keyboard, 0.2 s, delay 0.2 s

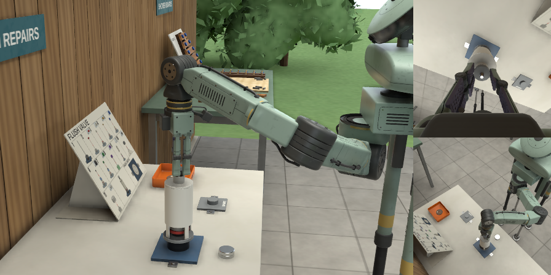R -62 452 1245, 0 100 0, -32 0 95, 32. Base. Camera 691, 1 29 96, 100 -2 0

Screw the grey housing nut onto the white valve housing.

> e23 x10
